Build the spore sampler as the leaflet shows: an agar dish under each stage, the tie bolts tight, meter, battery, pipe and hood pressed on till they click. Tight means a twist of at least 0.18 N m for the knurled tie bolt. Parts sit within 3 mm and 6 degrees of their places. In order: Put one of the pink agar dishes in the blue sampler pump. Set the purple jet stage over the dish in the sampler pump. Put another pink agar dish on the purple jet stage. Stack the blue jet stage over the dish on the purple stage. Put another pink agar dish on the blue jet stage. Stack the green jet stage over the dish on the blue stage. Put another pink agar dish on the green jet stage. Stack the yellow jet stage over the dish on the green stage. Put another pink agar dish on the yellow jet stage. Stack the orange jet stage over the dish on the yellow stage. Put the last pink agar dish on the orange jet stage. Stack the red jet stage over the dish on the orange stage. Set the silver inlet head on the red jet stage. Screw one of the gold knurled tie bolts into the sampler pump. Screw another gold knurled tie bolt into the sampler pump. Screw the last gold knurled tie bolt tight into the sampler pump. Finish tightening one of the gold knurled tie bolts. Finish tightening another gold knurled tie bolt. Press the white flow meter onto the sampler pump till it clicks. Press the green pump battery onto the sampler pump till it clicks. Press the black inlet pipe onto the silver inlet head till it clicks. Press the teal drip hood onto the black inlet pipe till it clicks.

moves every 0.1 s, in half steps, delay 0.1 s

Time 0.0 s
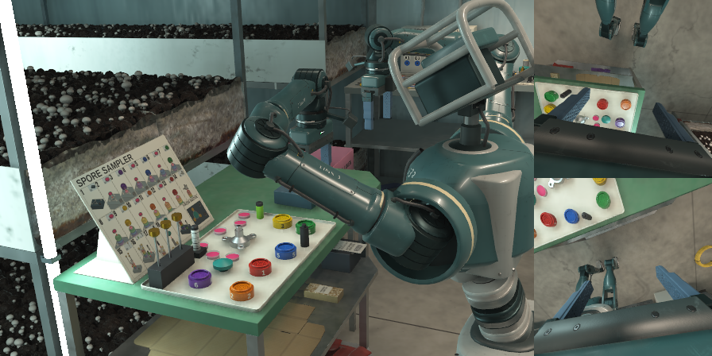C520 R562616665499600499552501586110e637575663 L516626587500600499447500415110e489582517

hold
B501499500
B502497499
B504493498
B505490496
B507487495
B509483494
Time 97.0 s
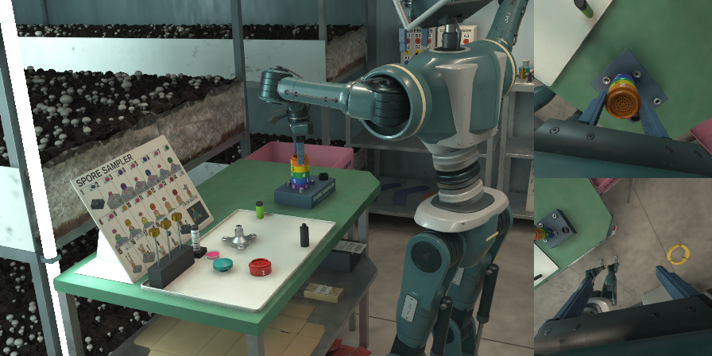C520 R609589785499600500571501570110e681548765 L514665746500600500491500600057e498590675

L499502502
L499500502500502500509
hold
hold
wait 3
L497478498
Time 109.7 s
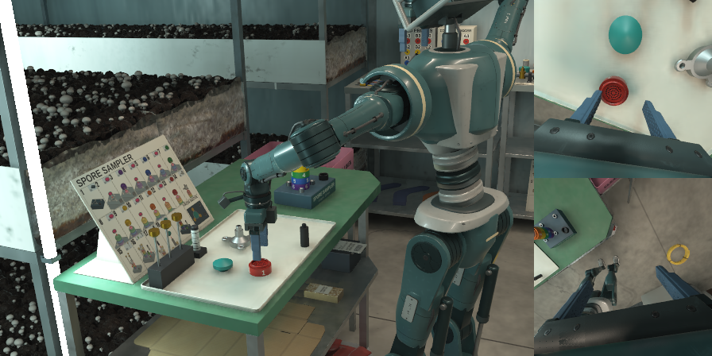C520 R609589785499600499571501570110e681548765 L483688630500600500521500598072e517599572

L498502493
hold
hold
hold
L501516498500498500497
L501530498
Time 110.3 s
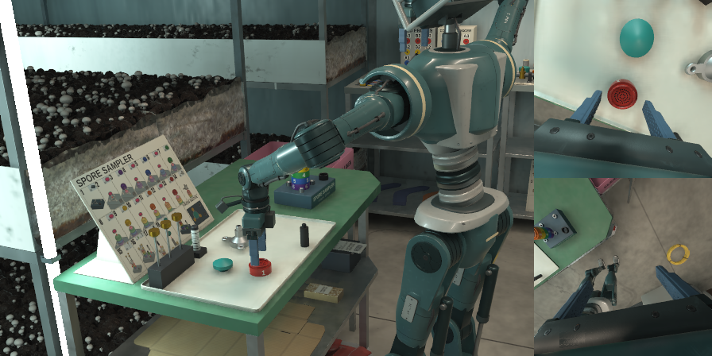C520 R609589785499600499571501570110e681548765 L482689627500600500521500598072e519599571

L501536498500498500496
L500532500
L500520500
L500506500
hold
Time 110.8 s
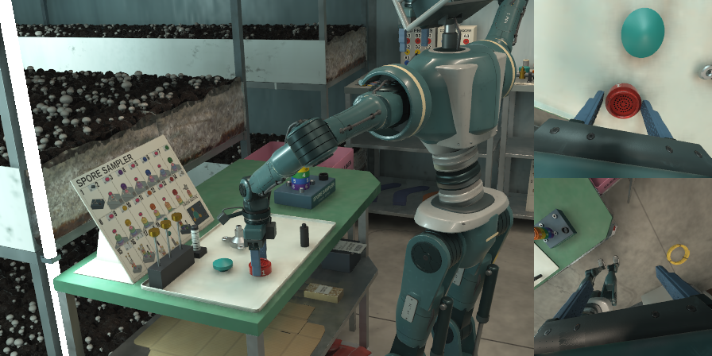C520 R609589785499600499571501570110e681548765 L482696627500600500519500598065e515598574

L500500500500500500497
hold
L500500500500500500497
hold
L500500500500500500497
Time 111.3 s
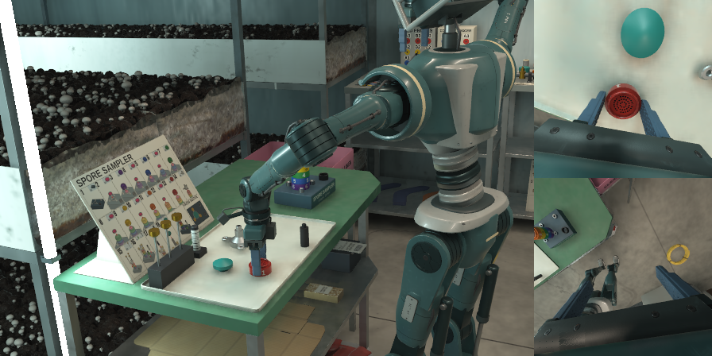C520 R609589785499600499571501570110e681548765 L482696627500600500519500598059e515598574

hold
L500500500500500500497
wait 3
L502482507
L504466518500500500497
L511462546
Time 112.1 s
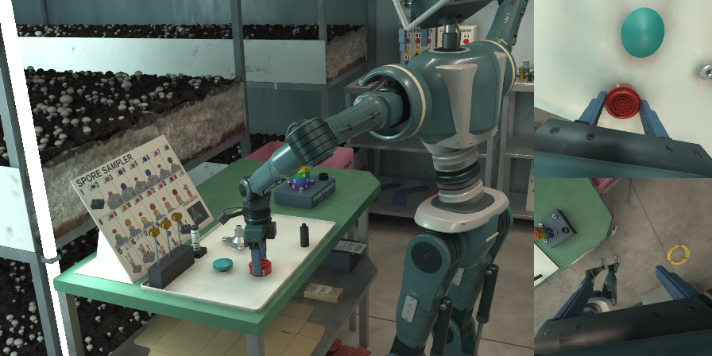C520 R609589785499600499571501570110e681548765 L483695627500600500519500598057e516598574

L519466574
L523466592
L524464598
L526464599500498500500
L526464599
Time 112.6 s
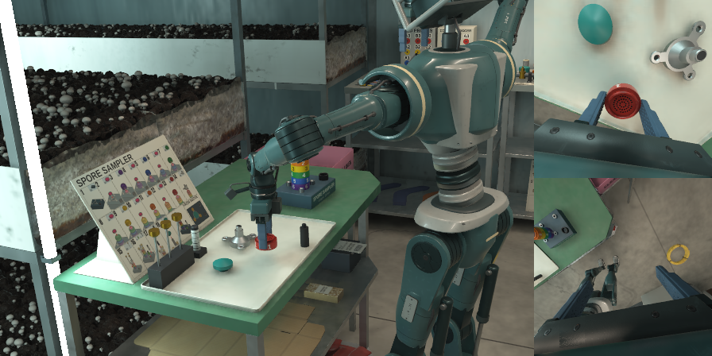C520 R609589785499600499571501570110e681548765 L487685646500600500519500598057e508598581

L526464599
L526464599
L526464599e450486590
L524466598e459478592
L524464598
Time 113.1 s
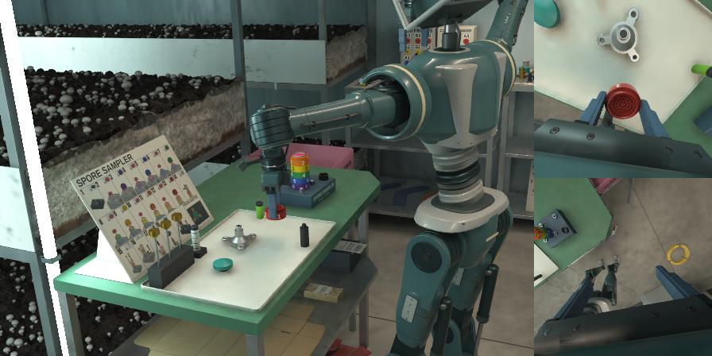C520 R609589785499600500571501570110e681548765 L494676672500600500519500598057e494596601

L526464599
L526464599500498500500
L526464599
L527464598
L527464598501500498500
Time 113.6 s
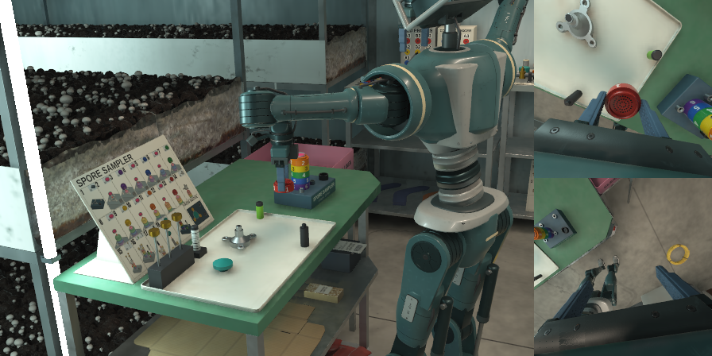C520 R609589785499600500571501570110e681548765 L501667698499600499518501598057e487592627

L524464598e507482595
L524464598e514480598
L526466599
L526470599
L525478596
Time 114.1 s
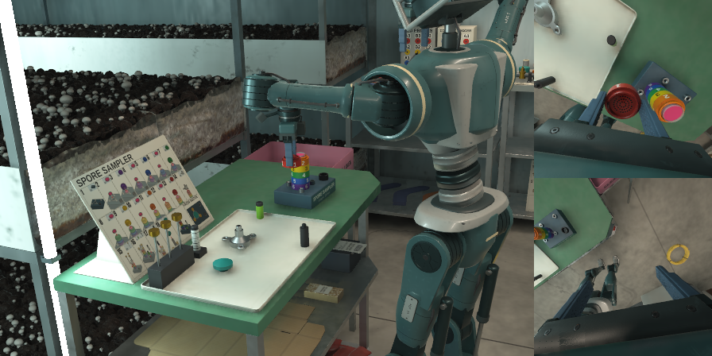C520 R609589785499600499571501570110e681548765 L508657724500600499518501598057e489588653

L524486588
L517492570502498501500
L511496548
L505498524
hold
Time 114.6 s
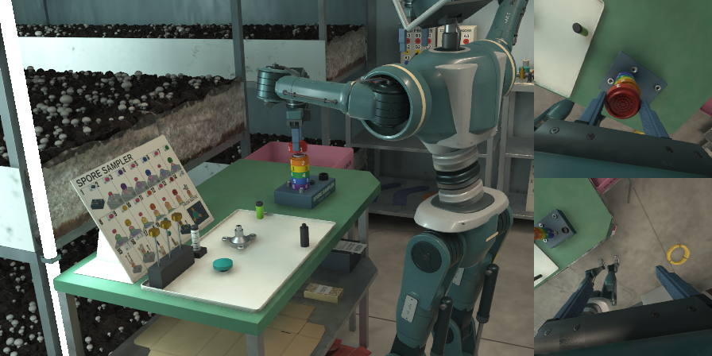C520 R609589785499600499571501570110e681548765 L513654745500600499517501599057e497588672

hold
L500500500
hold
hold
hold
L501512498
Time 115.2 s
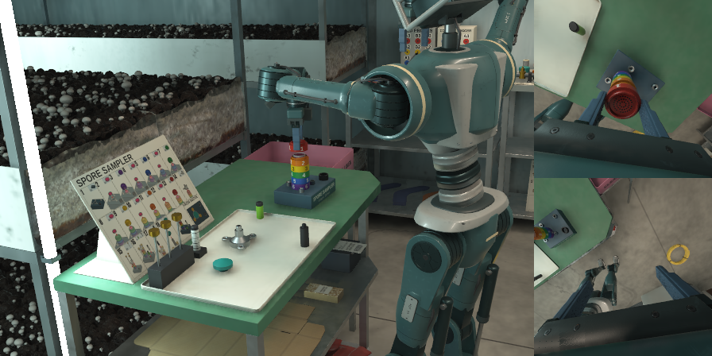C520 R609589785499600499571501570110e681548765 L514654746500600500517500599057e497588673

L503524500
L503528500
L502526501
L500520500
L500516500
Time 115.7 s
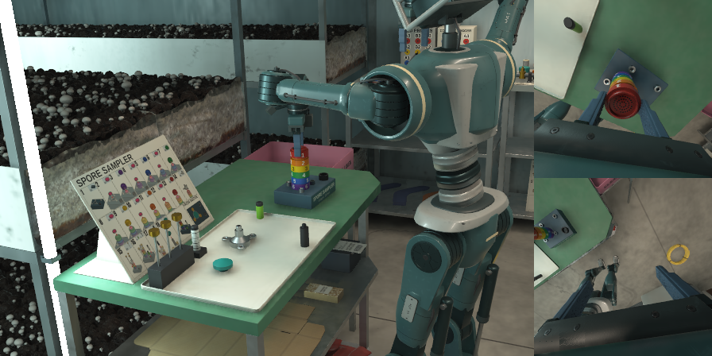C520 R609589785499600499571501570110e681548765 L514660746500600500517500599057e497590674

hold
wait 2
L500502500
L501500498498500499509
hold
L500500500
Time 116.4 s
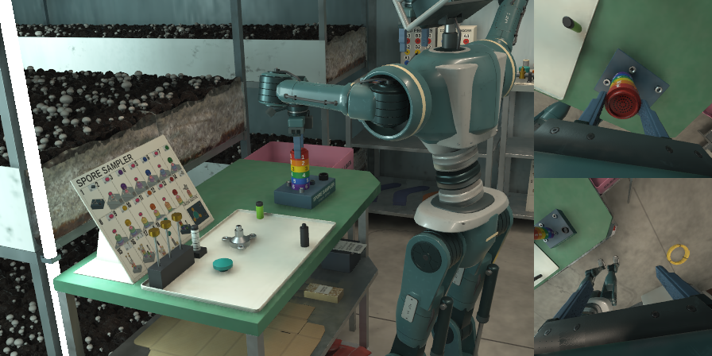C520 R609589785499600499571501570110e681548765 L514661746500600500517500599062e497591674

hold
hold
hold
L500480500
L496460495500500500497
L483458470
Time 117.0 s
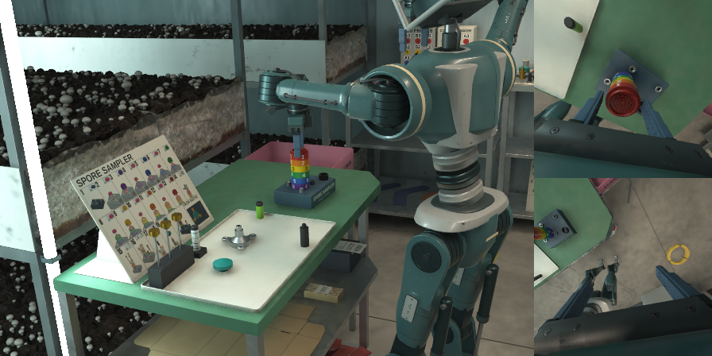C520 R609589785499600499571501570110e681548765 L514658746500600499517501599066e497591674

L464470441500500500497
L451486418
L444498408500498500497
L444518408500498500500e472498404
L445534409500498500497
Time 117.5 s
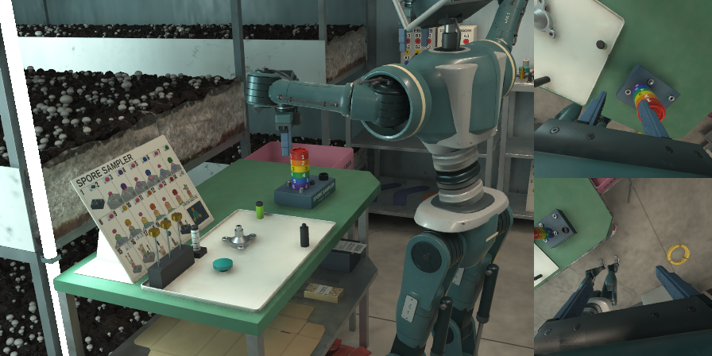C520 R609589785499600499571501570110e681548765 L503653728500600500516500599057e490587657

L447542410
L447542410498498499496
L447542410
L447542410500498500497
L447542410
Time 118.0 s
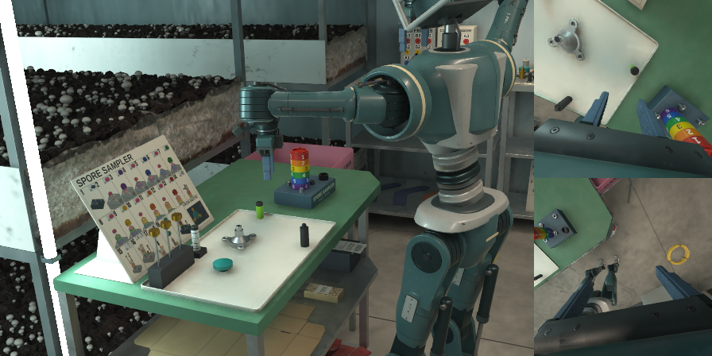C520 R609589785499600499571501570110e681548765 L489664704500600500515500599047e486591633

L446542412499498502497
L446542412e514510428
L446540412500498500497e516508435
L447540413
L453536420
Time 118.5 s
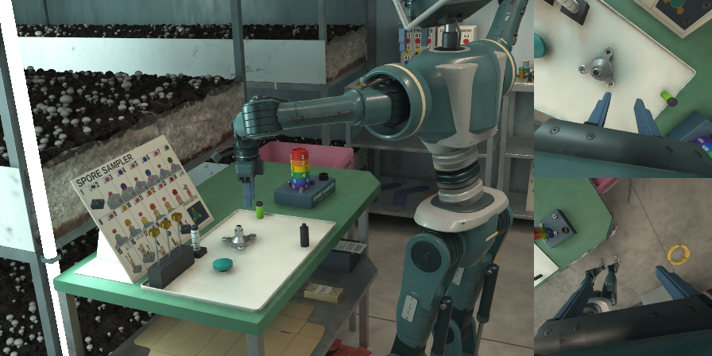C520 R609589785499600499571501570110e681548765 L475675681500600500513500599041e489595613

L464528438
L475520456
L487510478
hold
hold
